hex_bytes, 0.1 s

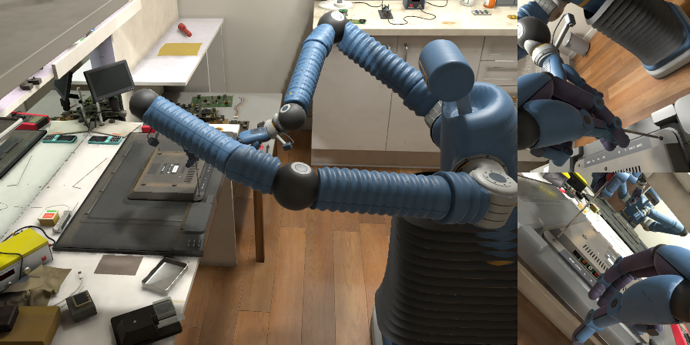R -81 865 1459, -34 94 -1, -94 -34 -3, 35, tips 15 17 144, 24 66 142, 7 66 142, -8 32 70. L -232 778 1351, -4 98 18, -96 1 -27, 0, tips 16 -49 143, 24 -37 140, 5 -45 142, -9 -36 58. Camera 952, -1 52 85, 100 3 0

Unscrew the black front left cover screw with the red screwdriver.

800800800800800800B3E8008008008008008008008008008008008007FF80080E800800800FFF800800800800800800800800800800800800
